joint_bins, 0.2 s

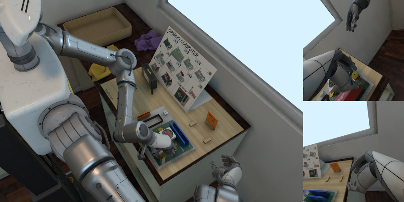R joints 17 84 -61 108 66 8 65, 540 -404 184, 13 76 -64, 99 -17 0, 36, tips 14 24 134, 25 76 135, 6 77 135, -11 78 132. L joints 61 -1 -103 101 17 -87 105, 379 -231 119, 0 0 -100, -92 39 0, 32, tips 15 -26 134, 25 -74 135, 7 -75 135, -11 -43 72. Torso joints 887. Base. Camera 81 -602 1133, 33 51 -79, 84 -53 0

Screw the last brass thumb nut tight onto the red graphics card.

128 128 128 128 128 128 128 89 128 128 128 128 128 128 128 128 128 128 128 128 128 128 128 128 128 128 128 59 128 127 128 128 130 128 128 130 128 128 128 128 128 128 128 128
